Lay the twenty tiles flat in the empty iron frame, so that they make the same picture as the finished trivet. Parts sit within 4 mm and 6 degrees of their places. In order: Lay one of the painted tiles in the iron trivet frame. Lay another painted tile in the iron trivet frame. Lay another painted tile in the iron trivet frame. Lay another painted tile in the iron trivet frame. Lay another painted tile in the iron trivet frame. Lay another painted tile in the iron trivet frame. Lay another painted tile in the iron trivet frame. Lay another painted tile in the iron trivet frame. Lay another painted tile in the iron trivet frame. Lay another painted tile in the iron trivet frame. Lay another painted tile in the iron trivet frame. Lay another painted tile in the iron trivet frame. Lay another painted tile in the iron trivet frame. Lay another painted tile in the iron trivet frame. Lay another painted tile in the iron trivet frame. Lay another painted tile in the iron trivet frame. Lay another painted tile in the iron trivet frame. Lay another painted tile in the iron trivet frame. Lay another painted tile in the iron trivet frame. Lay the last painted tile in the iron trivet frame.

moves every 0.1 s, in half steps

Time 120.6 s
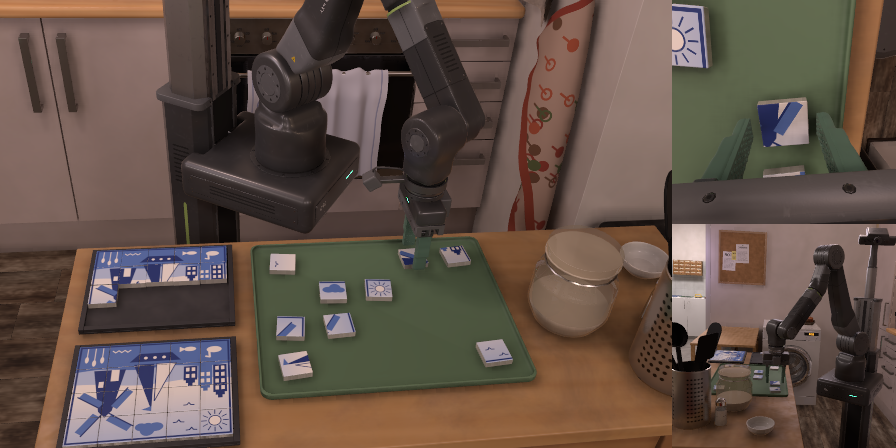C536 R544701500500600500480500598055e521566549

hold
R500502502500500500500
hold
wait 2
R498496502500500500495
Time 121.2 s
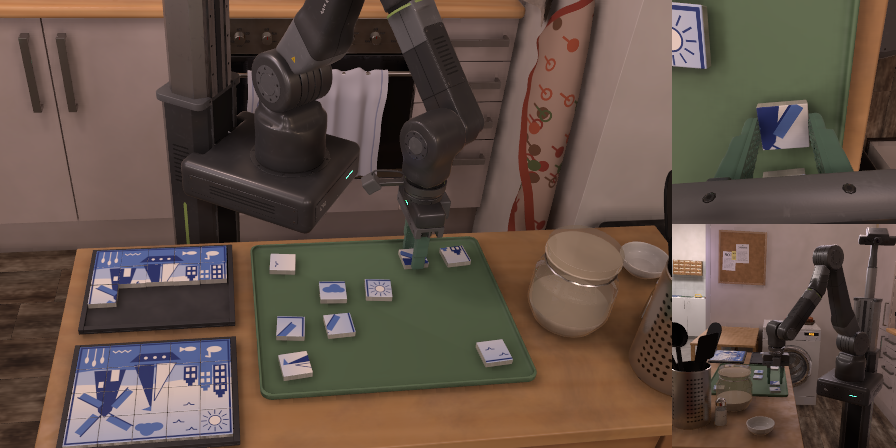C536 R544702500500600500480500598041e522567549

R496482501
R492468499500502500500
R471470494500510500500
R447480488500522500500
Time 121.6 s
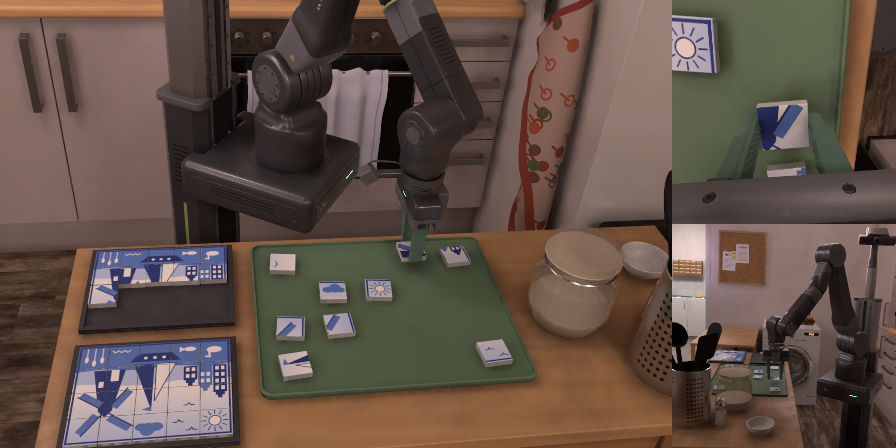C536 R541697500500600500483500599041e518565551

R422488481500532502500
R405490474500540502500
R391492470500546502500
R383492469497550504500
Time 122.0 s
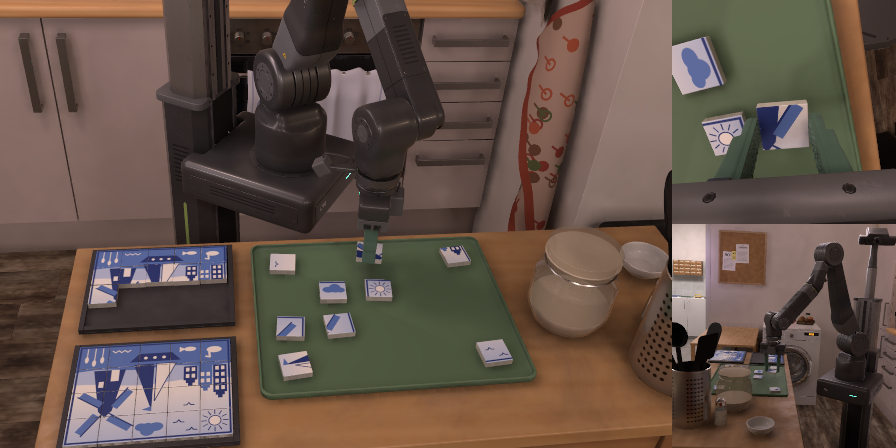C536 R521695494500600500513500599041e508563549

R379492469497550504500
R379494469499550504500
R379496469499552504500
R379498469497552504500
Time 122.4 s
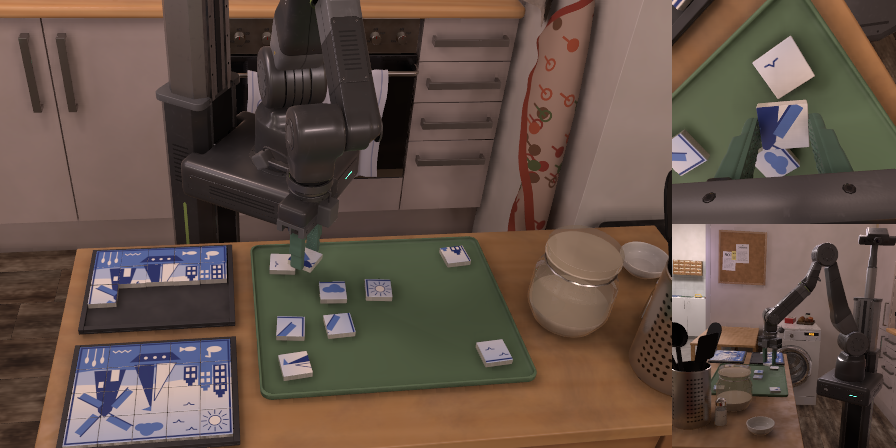C536 R494694486498600500549501587041e498563544

R381498469498550502500
R381498469498550502500
R379502469497552504500
R379504469497552504500
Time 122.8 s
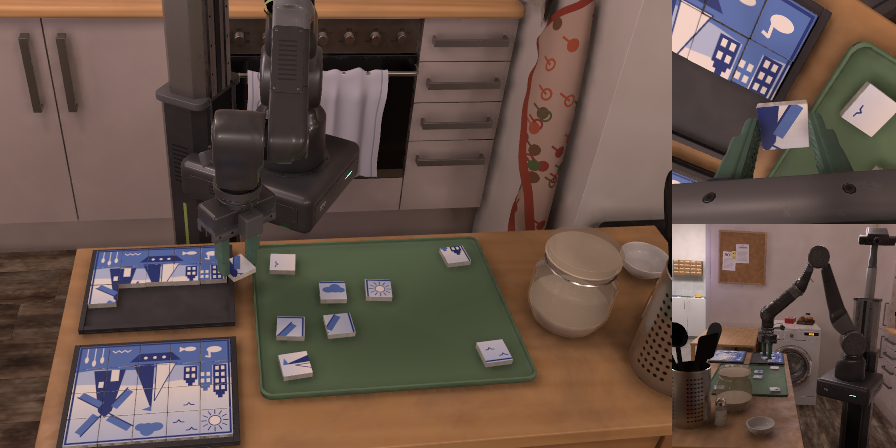C536 R468694479497600500579502562041e486565538

R382504467497550504500
R383504467497550504500
R395506471497544504500
R410508477497538504500
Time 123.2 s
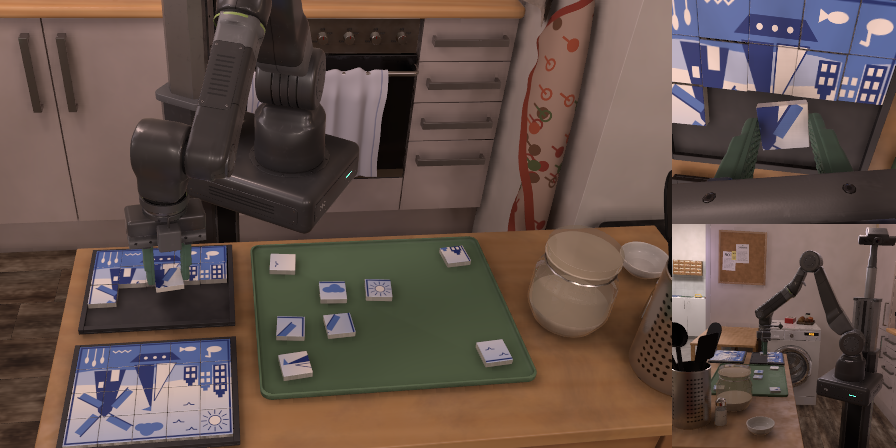C536 R443695472496600500596504529041e475570530

R436510483498528502500
R459510488498518502500
R480506495
hold
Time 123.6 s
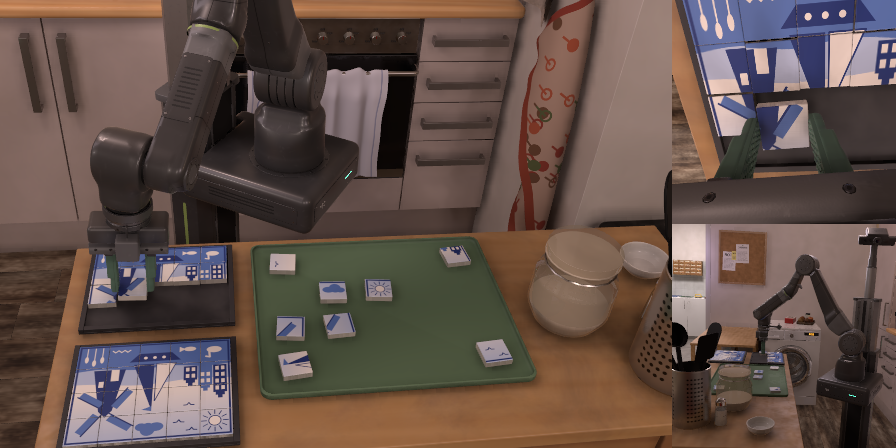C536 R432697469495600499599506514041e469574527

hold
hold
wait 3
R504498501
hold
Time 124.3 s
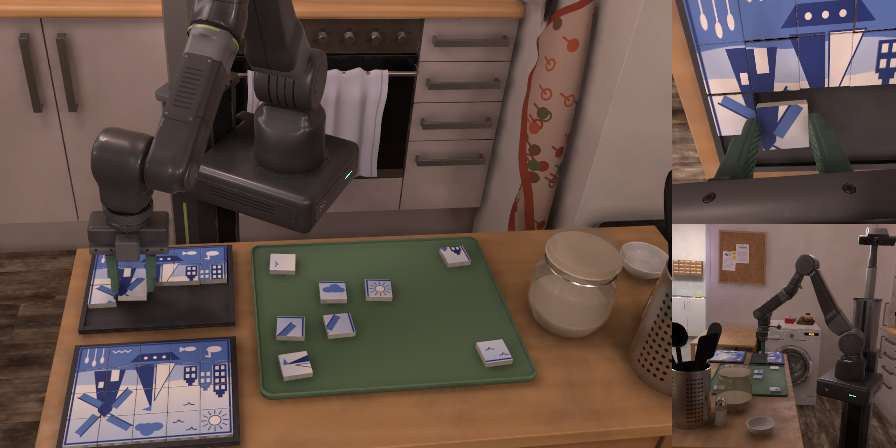C536 R433697469494600499599506514041e469574527

hold
R502500502
hold
R501502504500502502500
R499508506499502504500
R497512508499500506500
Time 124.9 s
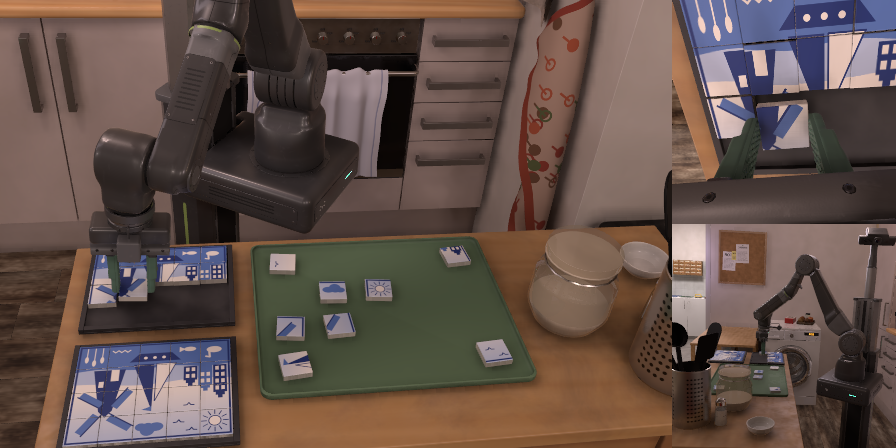C536 R433698470493600499599507514041e470574526

R495512507499498508500
R495510507
R497508506500500502500
R497504504500502502513
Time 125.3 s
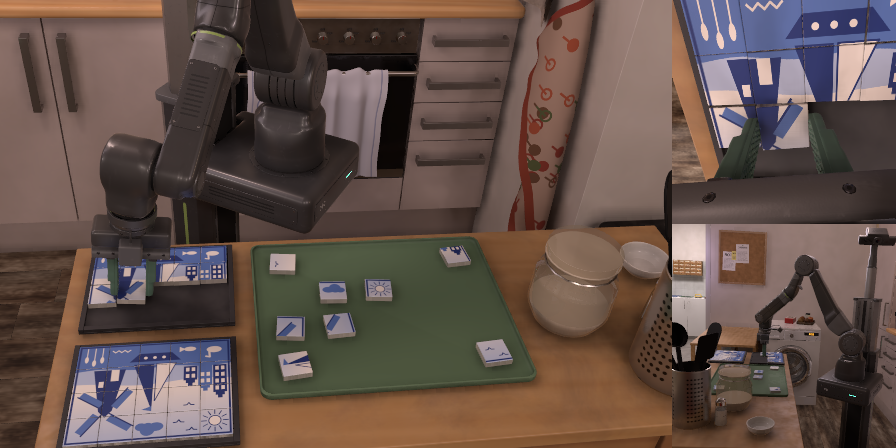C536 R431701471490599499598510514041e470574525

hold
R502500500500500500500
hold
hold
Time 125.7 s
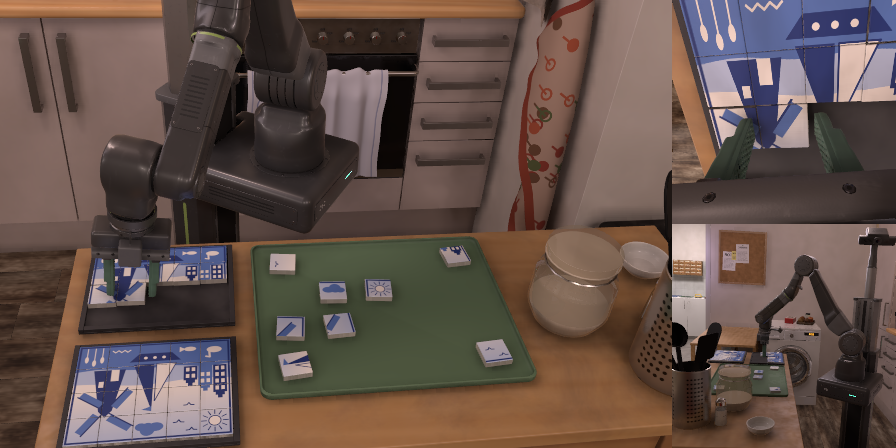C536 R431701471489599499598511514054e470575525

hold
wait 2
R502484500
R508474499500502500500
R528474490498514498500
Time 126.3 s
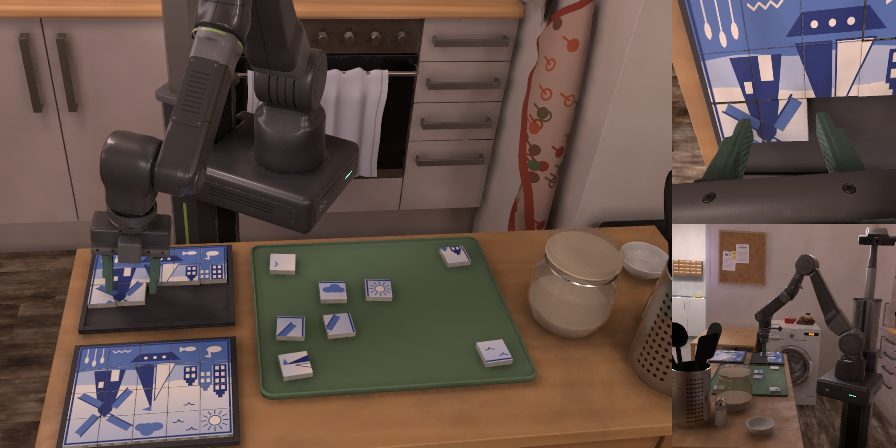C536 R432698470489599499599511513054e470573527

R550480477496530497500
R572484464496544497500
R589488456495556495500
R600490450495564493500
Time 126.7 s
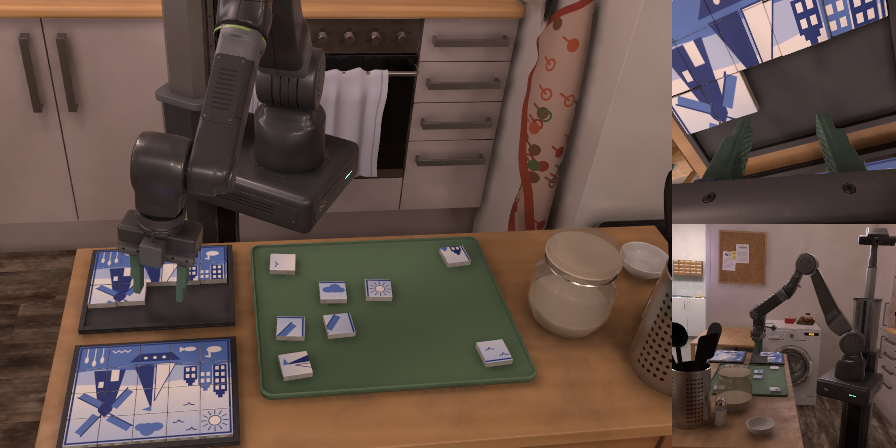C536 R449695462492600499597508475054e480573525

R607492447495568493500
R609494445497570493500
R609498447497572493500
R609500445497572493500
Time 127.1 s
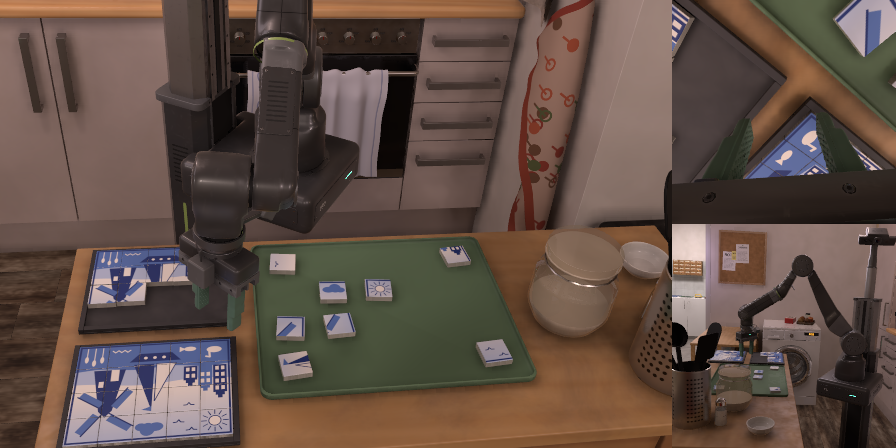C536 R470694451495600500575503434054e488576521

R609502447497570493500
R596504453499562496500
R580506461499554496500
R559510470499540496500
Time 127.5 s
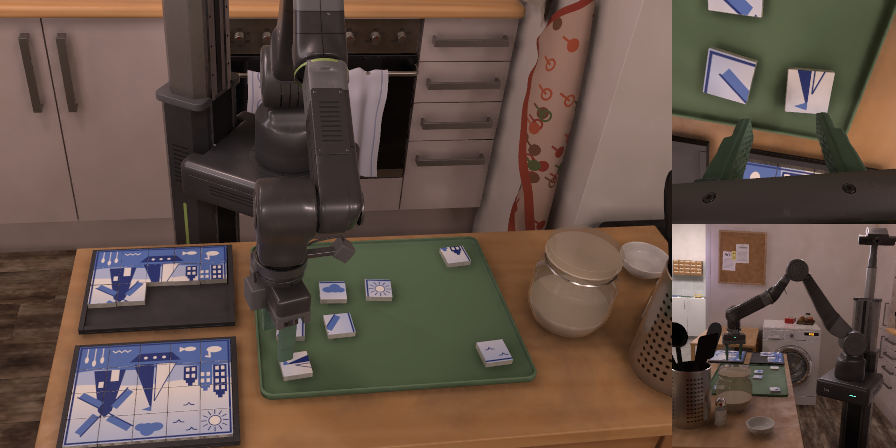C536 R492695440498600500536501407054e498582515

R539512483499526496500
R517508492498512498500
hold
hold
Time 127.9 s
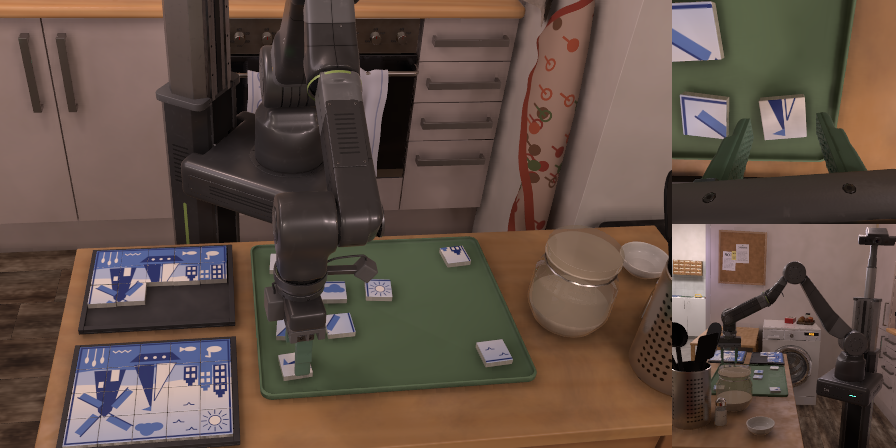C536 R497697437500600500525500403054e500584513

hold
R500498502
hold
R498498502
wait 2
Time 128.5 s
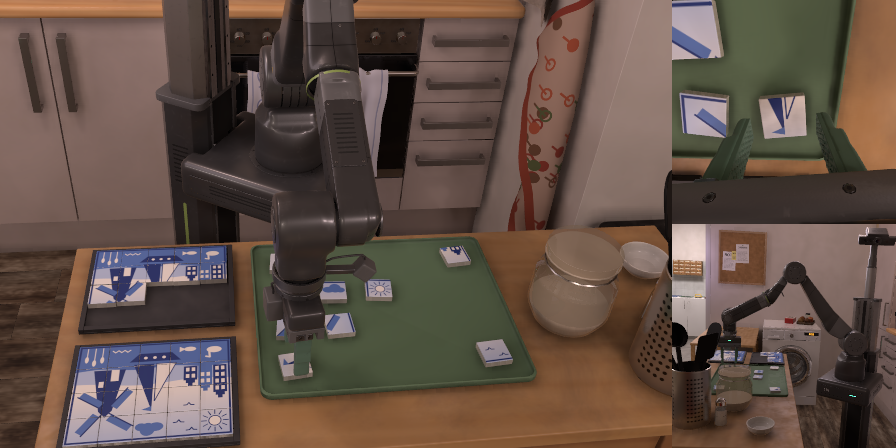C536 R497697437500600500525500403054e500584513

hold
R499510504
R498522502
R498522502
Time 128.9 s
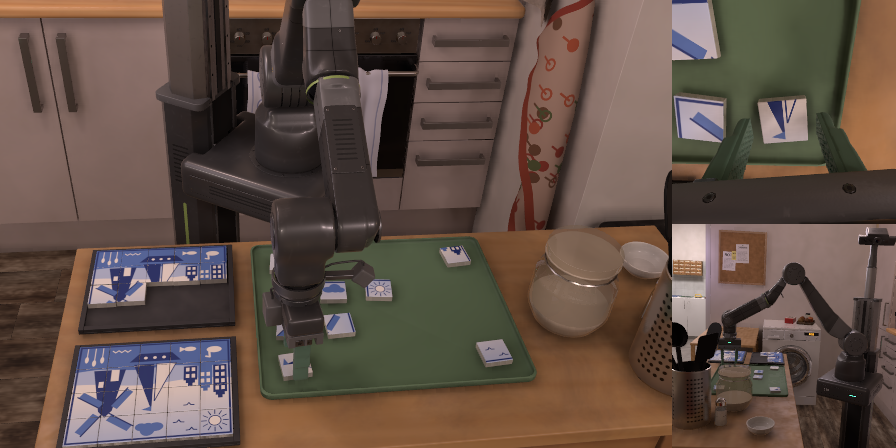C536 R496700437500600500525500403054e500585512

R500516502500500500483
hold
hold
R500498502
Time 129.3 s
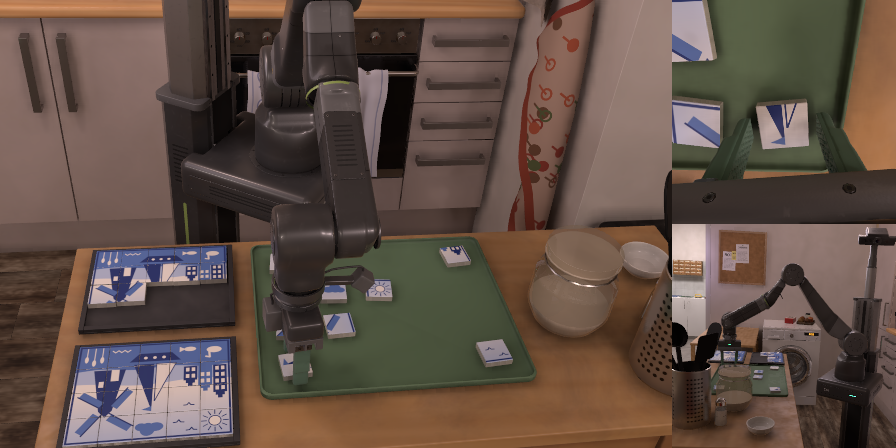C536 R496702437500600500525500403041e500586511

hold
hold
R500496502
R497482504
R491468507500496500500
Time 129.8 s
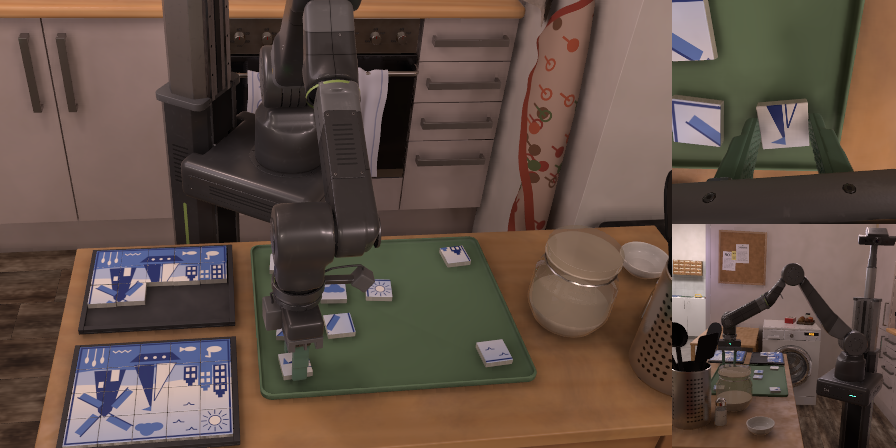C536 R496700437500600500525500403041e500585511

R473468520500482500500
R453476534500464502500
R431480547500446502500
R413486556502432502500
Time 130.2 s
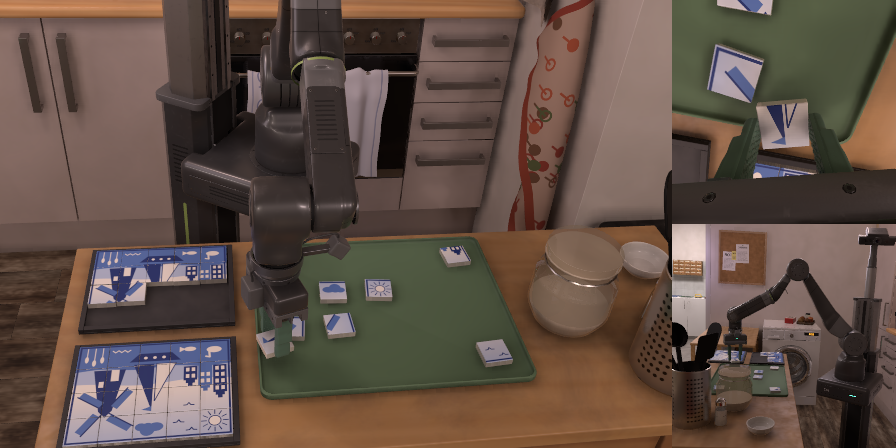C536 R486695444499600500549500413041e495579517

R400490564501422504500
R393494570501414504500
R392496573501412504500
R395500570503414505500
